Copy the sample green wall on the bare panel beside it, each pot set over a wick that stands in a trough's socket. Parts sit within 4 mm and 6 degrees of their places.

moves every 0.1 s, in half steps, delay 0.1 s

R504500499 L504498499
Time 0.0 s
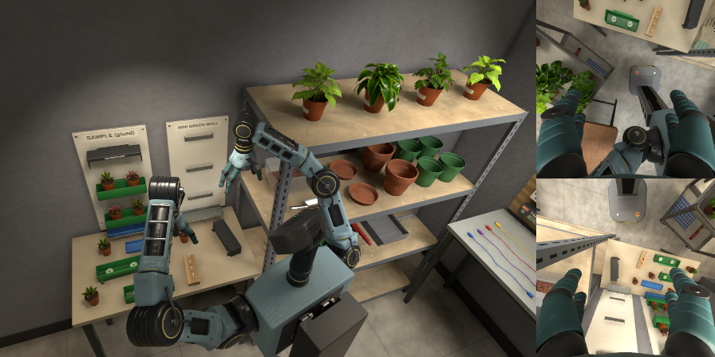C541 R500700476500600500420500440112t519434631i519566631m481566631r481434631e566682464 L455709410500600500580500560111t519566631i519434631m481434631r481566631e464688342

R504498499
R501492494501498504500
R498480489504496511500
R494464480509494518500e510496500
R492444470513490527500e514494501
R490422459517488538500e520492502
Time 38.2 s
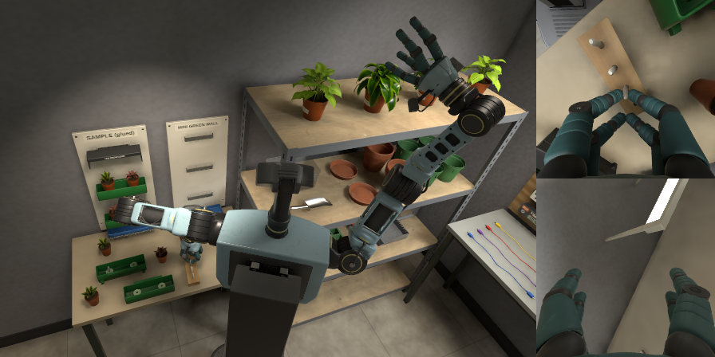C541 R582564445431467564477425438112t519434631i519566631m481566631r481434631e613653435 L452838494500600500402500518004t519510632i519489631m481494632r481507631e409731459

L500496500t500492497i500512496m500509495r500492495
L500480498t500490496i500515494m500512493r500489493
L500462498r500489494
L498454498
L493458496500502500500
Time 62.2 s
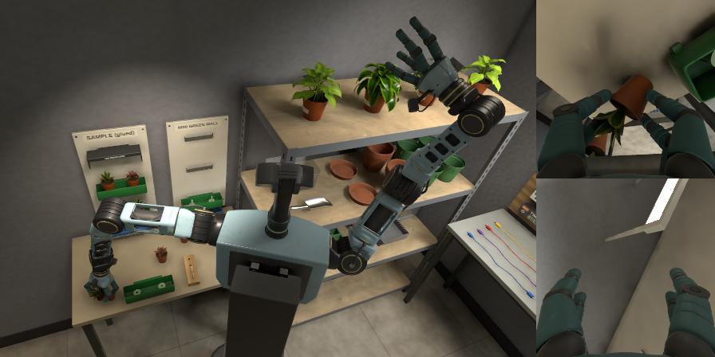C541 R582564445431467564477425438112t519434631i519566631m481566631r481434631e613653434 L371839444488599489595508470042t519533631i519474631m481466631r481526631e404714439

L500490508496496507500
L498492508496496507500i500516495
L500494508496496509500r500484495
L500496508496496509500
L500496508496496509500
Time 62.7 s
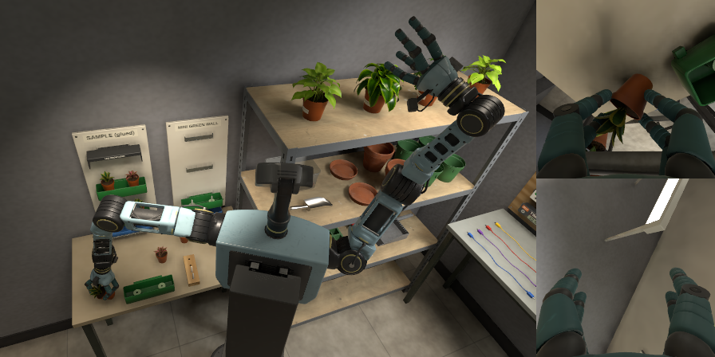C541 R582564445431468564477425438112t519434631i519566631m481566631r481434631e613653434 L370838446484598486595511472039t519531630i519475631m481467631r481525631e404713440

L500496508496496509500
L500498510496494509500
L500498512496494511500
L501498515493494513500
L501496516493492515500
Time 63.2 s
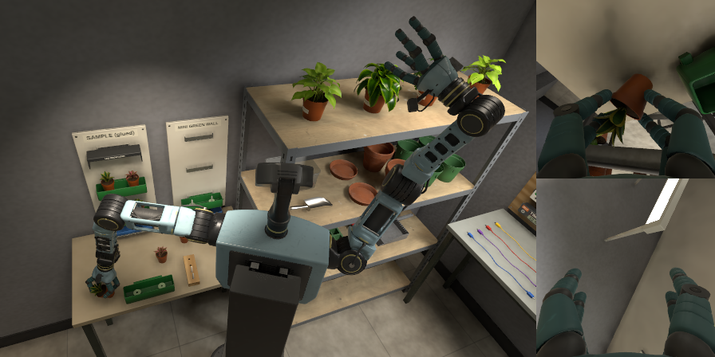C541 R582564445431468564477425438112t519434631i519566631m481566631r481434631e613653434 L370838448479596482595517475039t519531630i519475631m481468631r481525631e404714442

L498496518491492516500
L498496522490490520500
L497498526487488522500
L498498532487486526500
L497500534484486527500
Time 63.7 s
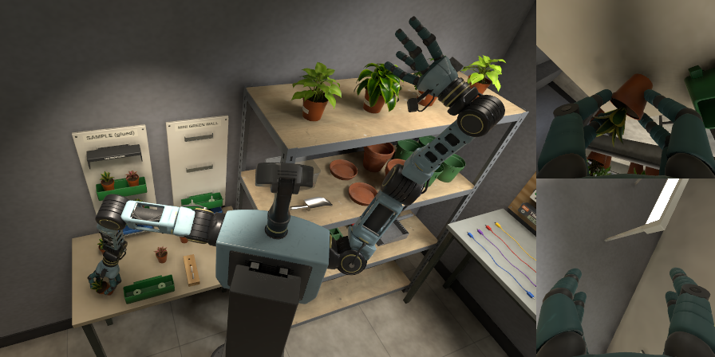C541 R582564445431468564477425438112t519434631i519566631m481566631r481434631e613653434 L369838452469591474594526480039t519531630i519475631m481468631r481525631e404716444

L496500538482486529500
L496500538480486529500
L496502540480484529500
L496502540480484529500
L496504542480484529500
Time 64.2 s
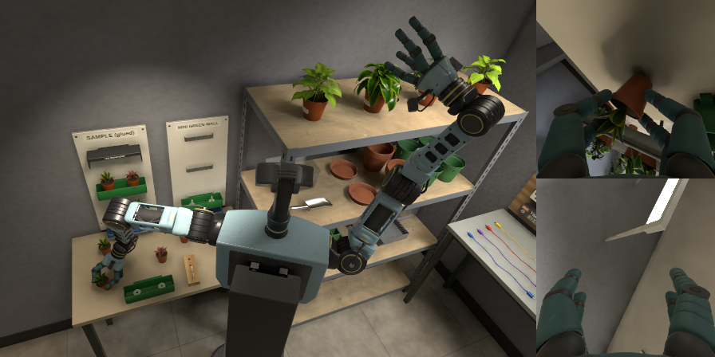C541 R582564445431468564477425438112t519434631i519566631m481566631r481434631e613653434 L367838459456580459590541485039t519531630i519475631m481468631r481525631e406724450

L496504540480486529500
L496504538481486525500
L495504534481488523500
L496504528484490519500
L498506518
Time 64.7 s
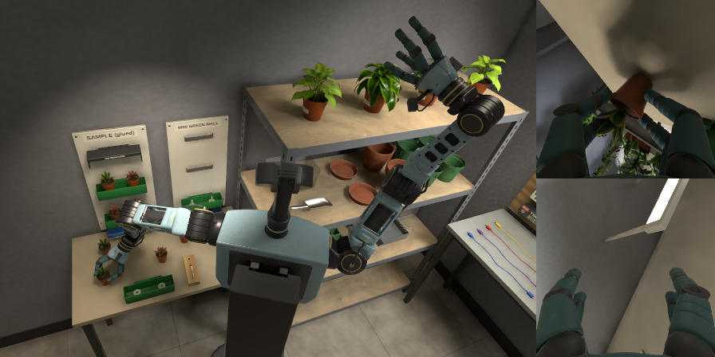C541 R582564445431468564477425438112t519434631i519566631m481566631r481434631e613653434 L366839466449565444583554487039t519531630i519475631m481468631r481525631e411736460

L502506511494496507500
L502508502
hold
L502504498
hold
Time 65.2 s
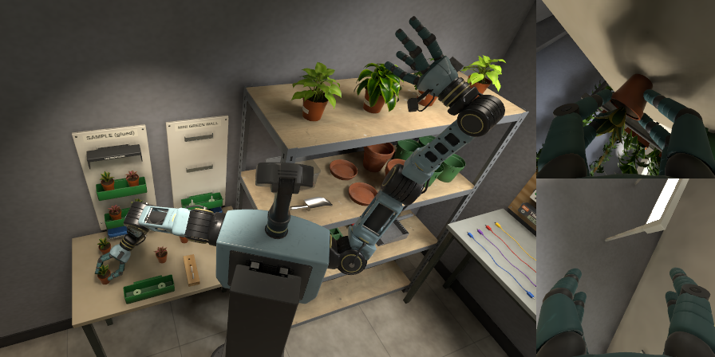C541 R582564445431468564477425438112t519434631i519566631m481566631r481434631e613653434 L365840468447561441581557487039t519530630i519475631m481467631r481525631e415742464

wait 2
L500500498t500495499i501508498m501509499r501492498
L500498498t500501500i500501500m500501500r500501500
Lt500502500i500498500m500498500r500502500
Lt500504500i500496500m500496500r500504500
Lt500510501i500486500m500490500r500515500
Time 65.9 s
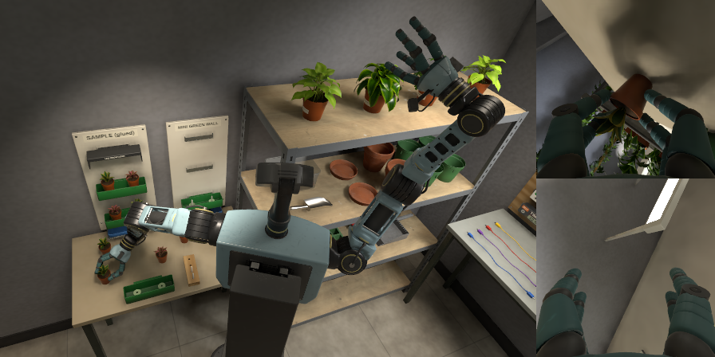C541 R582564445431467564477425438112t519434631i519566631m481566631r481434631e613653434 L365840468447561441581557487043t519532630i519472631m481465631r481527631e415742464

Lt500521500i500476499m500479499r500524500
Lt499514501i500481500m500482500r500519500
Li500490500m500491500
Li500497500m500502500
Lr500501500
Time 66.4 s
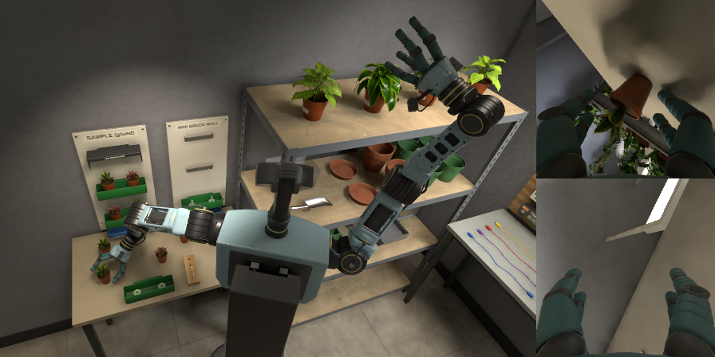C541 R582564445431468564477425438112t519434631i519566631m481566631r481434631e613653434 L365840468447561441581557487082t518550631i519451631m481448631r481549631e415742464

L500496498500500498500
L496490499503500496500
L492486498506500491500
L488484498511500486500
L486486497515498478500
L489490496518498473500
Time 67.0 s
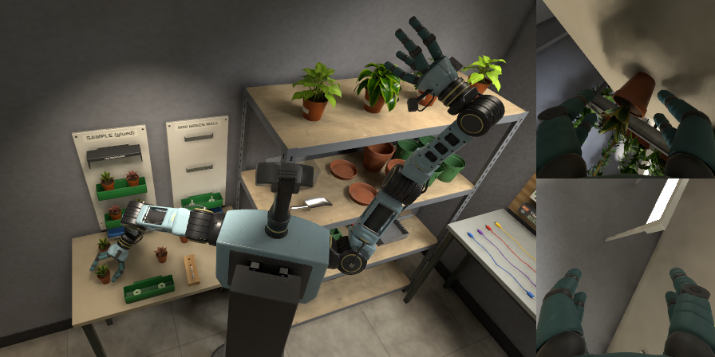C541 R582564445431468564477425438112t519434631i519566631m481566631r481434631e613653434 L364838468451565443584553488082t518550631i519451631m481451631r481549631e413740462

L491494494520498469500
L493498494523498468500
L495500495523496468500
L499502496523496468500
L499502496520498471500
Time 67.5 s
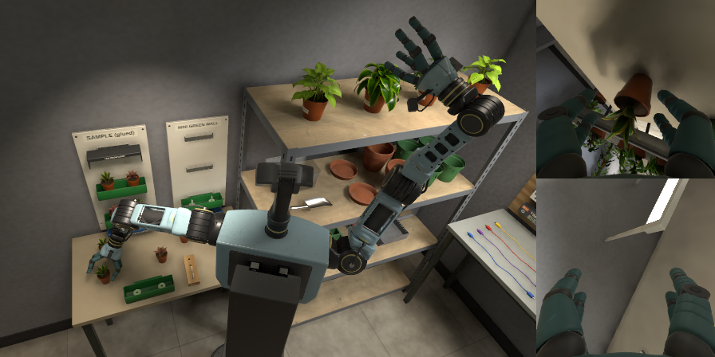C541 R582564445431467564477425438112t519434631i519566631m481566631r481434631e613653434 L363838467467581452593536496082t518550631i519451631m481451631r481549631e409733457

L501502496520498473500
L501502496517498475500
L503502496517498477500
L503502496515498478500
L503502496514498480500
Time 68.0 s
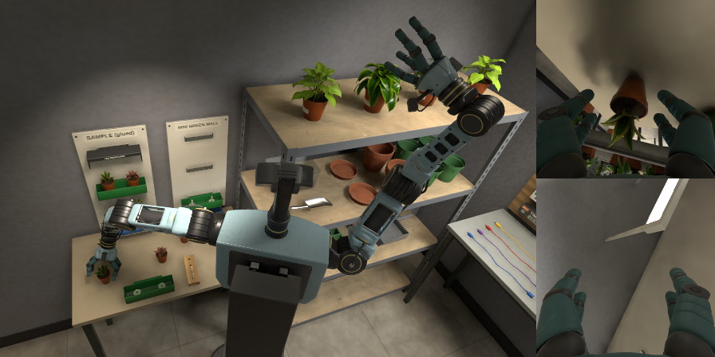C541 R582564445431468564477425438112t519434631i519566631m481566631r481434631e613653434 L363839467483591462598519501082t518550631i519451631m481451631r481549631e408730454

L503502496514498480500t500490500i500510500m500505500r500490500
L503502496514498480500
L503502496514498482500t500497500i500504500m500505500r500496500
L503502496512500482500t500497500i500504500m500505500r500496500
L502500498511500486500m500505500r500498500
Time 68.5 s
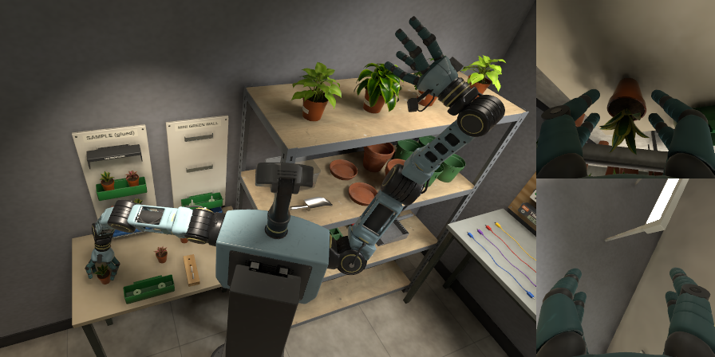C541 R582564445431468564477425438112t519434631i519566631m481566631r481434631e613653434 L364840467496596471600506504067t518542632i519458631m481456631r481541631e407730453

Lt500500499i500502500m500502501
Lt500496499i500508499m500508500r500491499
Lt500498500i500503500m500503500r500497500
Lt500493500i500509499m500510499r500491499
Lt500501500i500497500m500499500r500504500
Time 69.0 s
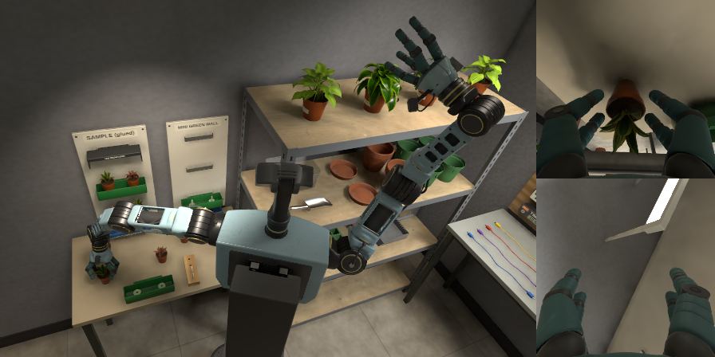C541 R582564445431467564477425438112t519434631i519566631m481566631r481434631e613653434 L364840467500597474600501504057t518538631i519464631m481462631r481535631e407731453

hold
hold
L502502500500500498500
L502504502t500495500i500505500m500505500r500495500
Li500505500m500505500r500495500
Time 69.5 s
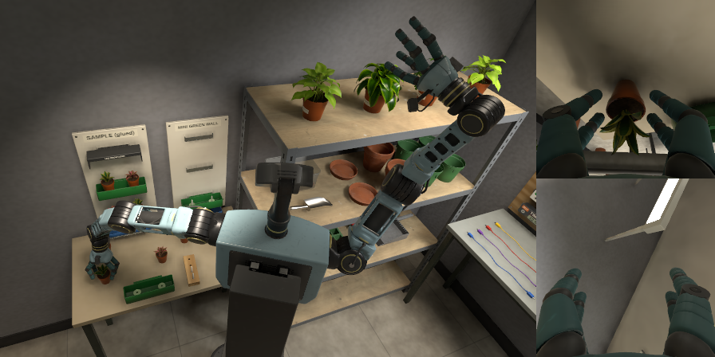C541 R582564445431467564477425438112t519434631i519566631m481566631r481434631e613653434 L364841467501597474600500504061t518539631i519462631m481462631r481539631e407731453

L502500500500498500500t500495500i500505500m500505500r500495500
Lt500495500i500505500m500505500r500495500
Lt500495500i500505500m500505500r500495500
L502498498500500500500t500495500i500505500m500505500r500495500
Lt500495500i500505500m500505500r500495500
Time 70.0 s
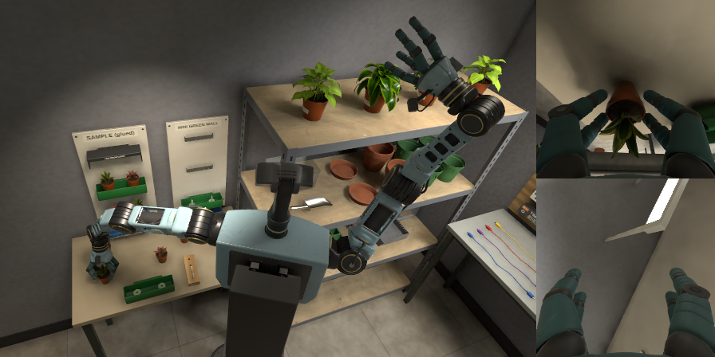C541 R582564445431468564477425438112t519434631i519566631m481566631r481434631e613653434 L364841467501597474600500504044t518530631i519469631m481469631r481531631e408732453

Lt500495500i500505500m500506500r500495500
Lt500495500i500505500m500506500r500495500
Lt500495500i500505500m500500499r500501500
Lt500501500i500505500r500501500
Lt500498499i500504499m500506498r500495499
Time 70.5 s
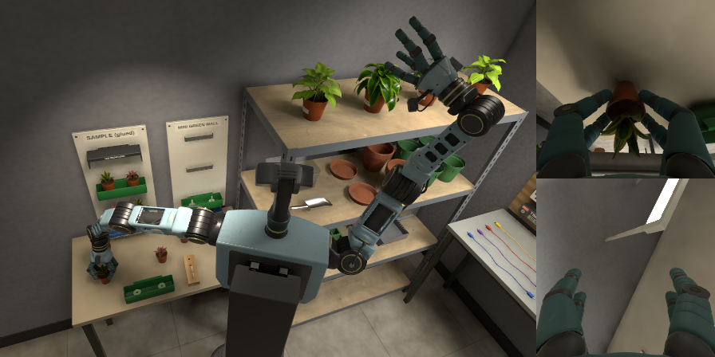C541 R582564445431468564477425438112t519434631i519566631m481566631r481434631e613653434 L364841467501597474600500504033t518524631i519475631m481472631r481528631e408732453

Lt500494498i500509497m500513497r500489497
Lt500491498i500511497m500514497r500486497
hold
Li500510497
Li500511497m500513497r500487497
Lt500492498
Lm500514497r500486497
Li500512497
Li500512496r500486496
Li500513496m500515496r500485496
Lt500491498
hold
Li500513496m500516496r500484496
Lt500491497i500514495
L502488498r500483495
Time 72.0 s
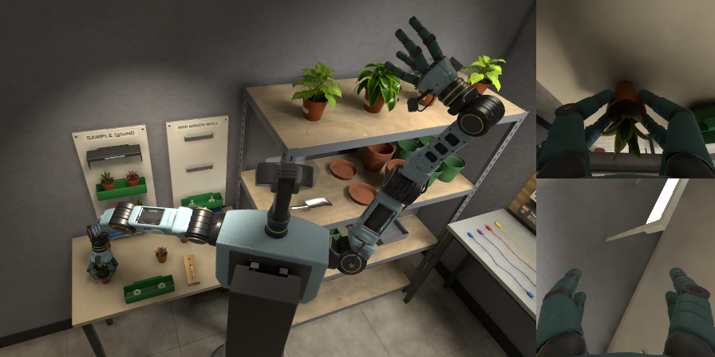C541 R582564445431468564477425438112t519434631i519566631m481566631r481434631e613653434 L364841467501597474600500504029t519523631i519477631m481475631r481527631e408732453

L504478503500498500500m500517495
L517470516500488500500t499491497i500515495
L532468533500476500500r500482495
L554464554500458500500
L567460571500444500500
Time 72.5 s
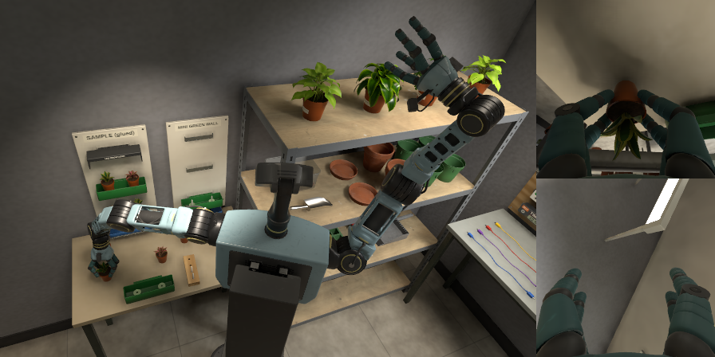C541 R582564445431467564477425438112t519434631i519566631m481566631r481434631e613653434 L366838469503597474600500509029t519523630i519477630m481475631r481527631e407729453

L576458579500434500500
L576458579500430500500
L575460574500430498500
L570462569500430498500
L566464566500428498500
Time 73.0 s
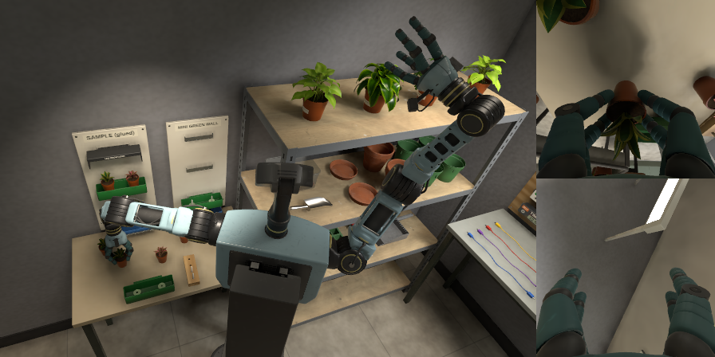C541 R582564445431467564477425438112t519434631i519566631m481566631r481434631e613653434 L379830484512597478587500548029t519523630i519477630m481475631r481527631e406724452

L565466564500428500500
L563468562500428500500
L563468560500428500500
L562468557500428498500
L560470557500428498500
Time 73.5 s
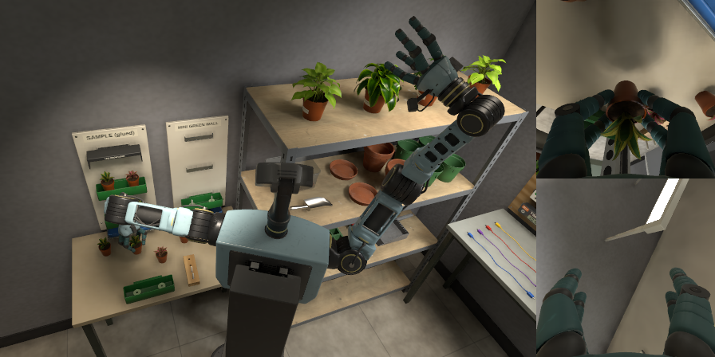C541 R582564445431467564477425438112t519434631i519566631m481566631r481434631e613653434 L392824497521597486555500583029t519523630i519477630m481475631r481527631e406722452

L560470557502428498500
L560472557502428500500
L558472555500428500500
L558472555500428498500
L558472555500428498500
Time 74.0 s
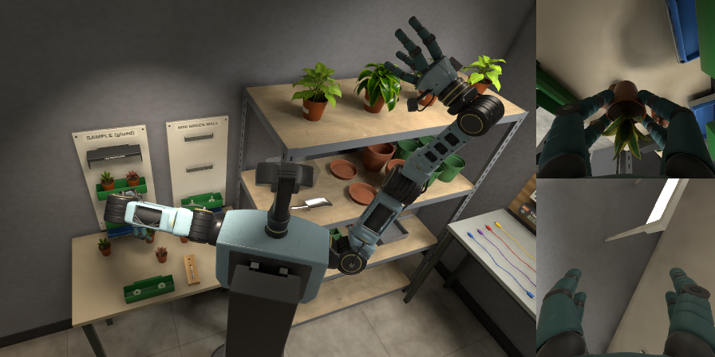C541 R582564445431468564477425438112t519434631i519566631m481566631r481434631e613653434 L403819509525597498510500600029t519523630i519477630m481475631r481527631e405719451

L560472555500428498500
L560474555500430500500
L560474555500430500500
L560474555502428500500
L560476555502428498500
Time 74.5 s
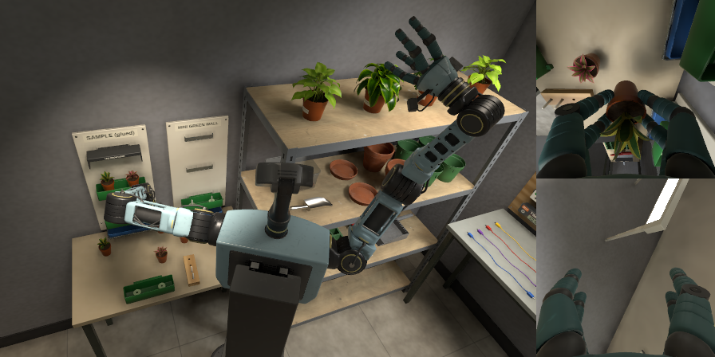C541 R582564445431468564477425438112t519434631i519566631m481566631r481434631e613653434 L414814521523597510463500593029t519523630i519477630m481475631r481527631e405719452

L560476557502428498500
L562476557500428498500
L563476560500428498500
L563476560500428498500
L565476562502428500500
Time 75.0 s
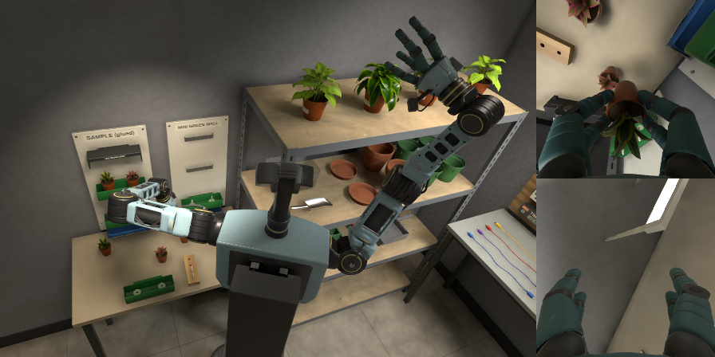C541 R582564445431468564477425438112t519434631i519566631m481566631r481434631e613653434 L425810533516597520424500565029t519523630i519477630m481475631r481527631e406721455

L567476564502428500500
L568476567502428500500
L569476571502428500500e536536566
L573476574500428500500
L576474577500428500500
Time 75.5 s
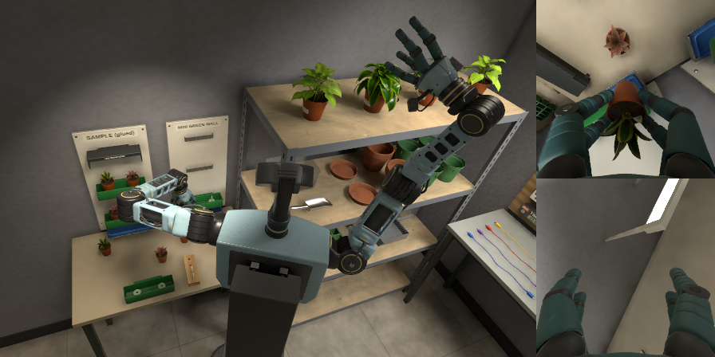C541 R582564445431468564477425438112t519434631i519566631m481566631r481434631e613653434 L438806546505597525402499522029t519523630i519477630m481475631r481527631e410728464

L581472582500428500500
L585472584502430500500
L578474579502440500500
L565478564502452500500
L543486541502470500500
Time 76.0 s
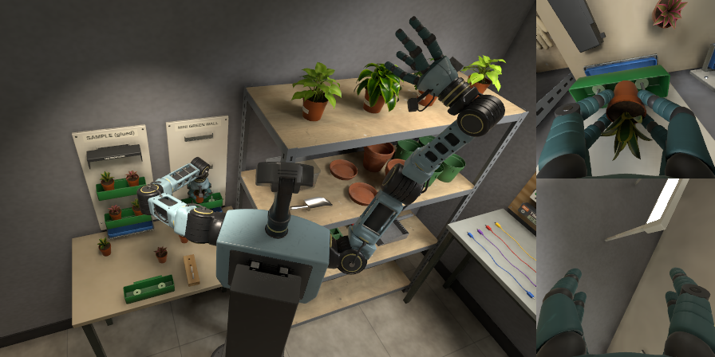C541 R582564445431468564477425438112t519434631i519566631m481566631r481434631e613653434 L452801562493597524403499475029t519523630i519477630m481475631r481527631e423735481

hold
L509494506
hold
hold
hold
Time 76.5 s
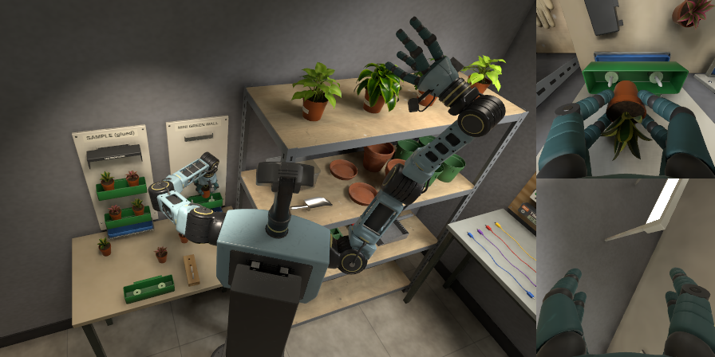C541 R582564445431467564477425438112t519434631i519566631m481566631r481434631e613653434 L457799568490597524407499463029t519523630i519477630m481475631r481527631e430736486

L500500498500498500500
hold
L508500502
L522502511502500500500
L535506517504500501500
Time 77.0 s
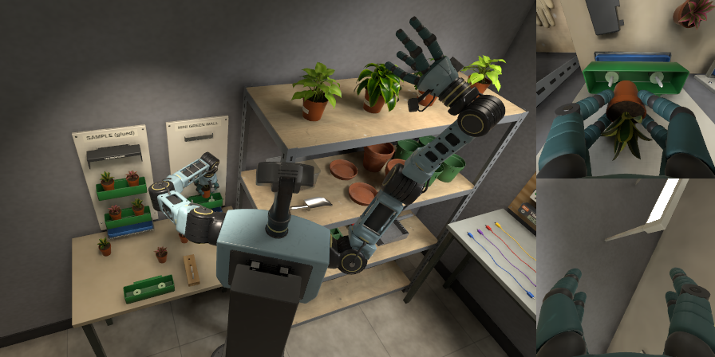C541 R582564445431467564477425438112t519434631i519566631m481566631r481434631e613653434 L458800568490597524408499462029t519523630i519477630m481475631r481527631e430737487

L542512523506500501500
L537518520
L524522511
L511528504502498500500i501514496m501517496r501482495
L502532498i501514496m501517496r501482495
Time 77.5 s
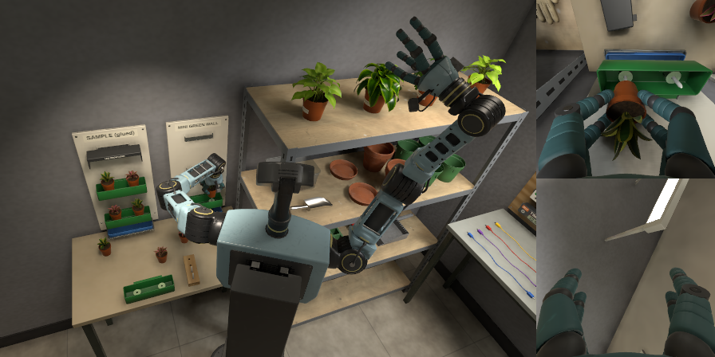C541 R583564445431467564477425438112t519434631i519566631m481566631r481434631e613653434 L464803572489596526408500462029t519523630i519477630m481475631r481527631e436738490

L500536498i501514495m501517495r501482494
L500540498i501515496m501517495r501482494
L500538498
L501532496
L501522496
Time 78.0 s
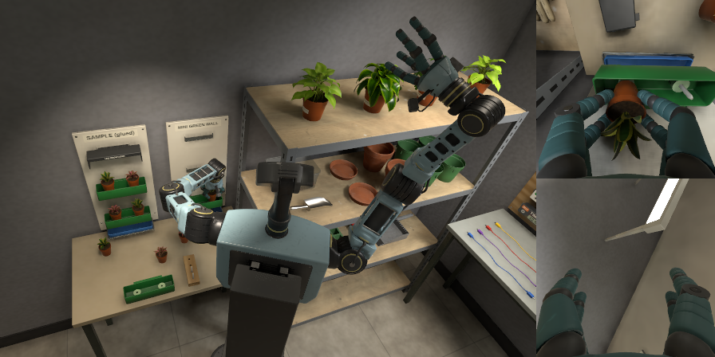C541 R582564445431467564477425438112t519434631i519566631m481566631r481434631e613653434 L464811572489596526408500461029t519523630i519477631m481475631r481526631e438741490

hold
hold
hold
hold
hold
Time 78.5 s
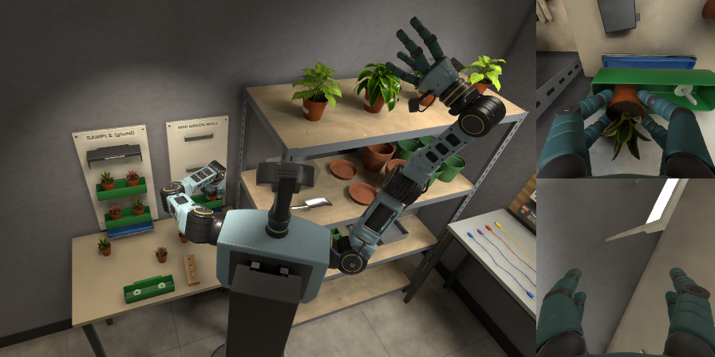C541 R582564445431467564477425438112t519434631i519566631m481566631r481434631e613653434 L465812572489596526408500461029t519522630i519477631m481475631r481526631e439742490

Lt500496499i501508498m501509498r501491498
L500500498t500500501i500499500m500499500r500500501
Lt500502500i500498500m500498500r500502500
Lt500504500i500496500m500496500r500504500
Lt500510500i500489500m500491500r500509500
Lt500510500i500489500m500491500r500509500
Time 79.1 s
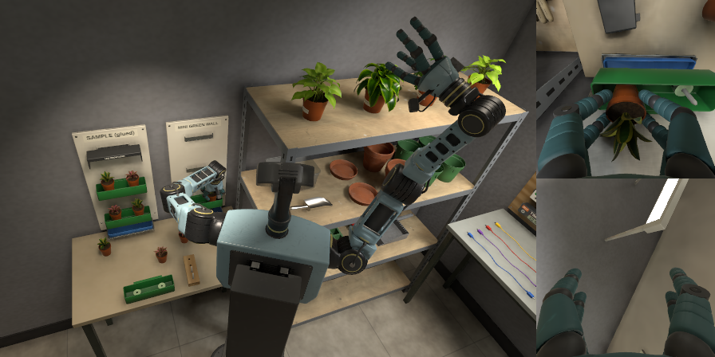C541 R582564445431467564477425438112t519434631i519566631m481566631r481434631e613653434 L465813572489596526408500461034t519525630i519475631m481472631r481529631e439742490

Li500493500m500495500r500504500
Lt500503500i500497500
hold
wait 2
L499498496
hold
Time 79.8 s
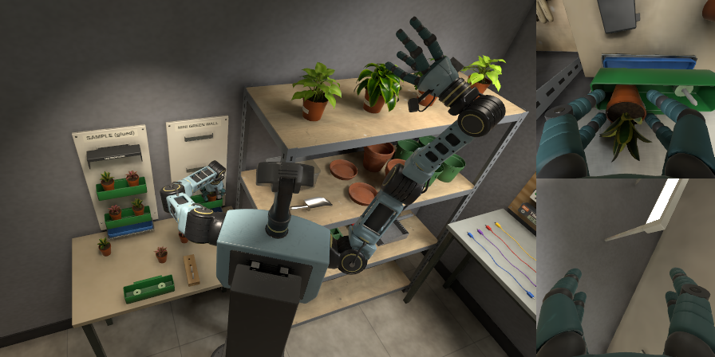C541 R582564445431467564477425438112t519434631i519566631m481566631r481434631e613653434 L465813572489596526408500461053t519535631i519465631m481465631r481536631e439742490

hold
hold
hold
L503474495
L504448489
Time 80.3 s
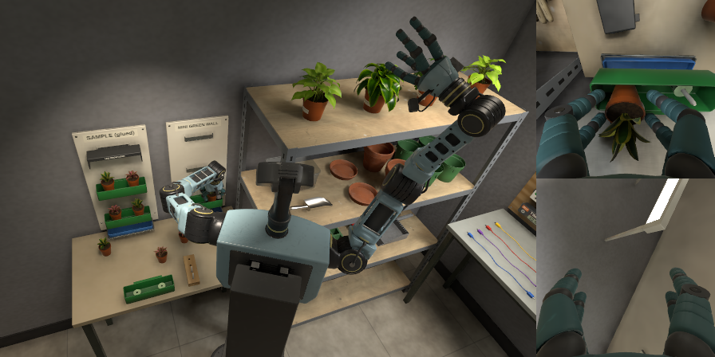C541 R582564445431467564477425438112t519434631i519566631m481566631r481434631e613653434 L464813572489596526408500461053t519535631i519465631m481465631r481536631e438742490

L507412483
L506392479e466458495
L505402476
L501426476500502500500
L486460456498506500500
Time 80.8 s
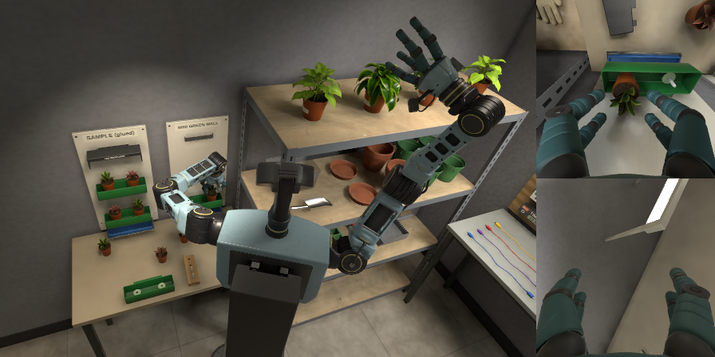C541 R582564445431467564477425438112t519434631i519566631m481566631r481434631e613653434 L466796569489596527408500461053t519535631i519465631m481465631r481536631e433737489

L469488432498510500500
L450512406498514500500
L437534389498520500500
L431556388498524500500
L430576394496528499500
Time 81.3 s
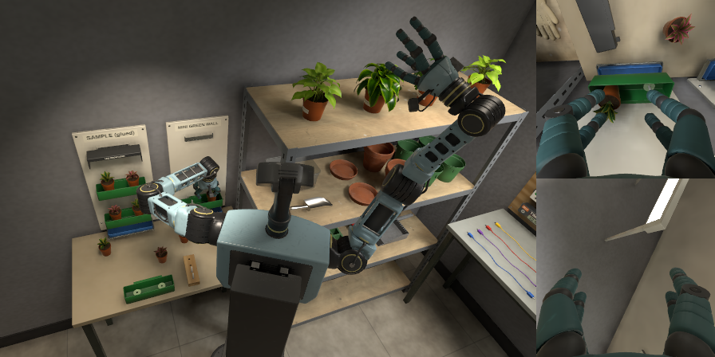C541 R582564445431467564477425438112t519434631i519566631m481566631r481434631e613653434 L458796555491596527405500469053t519535631i519465631m481465631r481536631e421733479

L428592402496528499500
L429598408496528499500
L426600412496528499500
L426596412496526499500
L434582423498520500500
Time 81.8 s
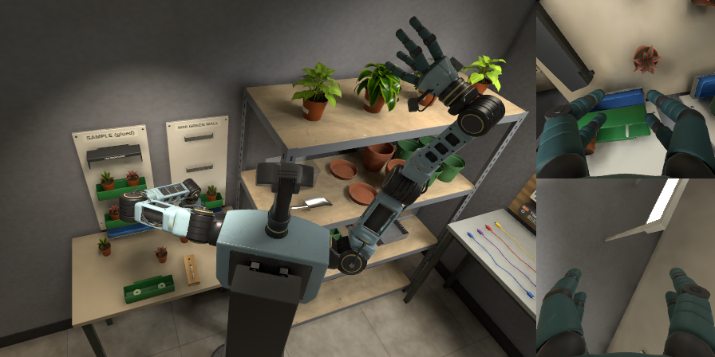C541 R582564445431468564477425438112t519434631i519566631m481566631r481434631e613653434 L444814536497596526401500488053t519535631i519465631m481465631r481536631e411729464

L448566436498514500500
L468542459
hold
L496508491500502502500
hold
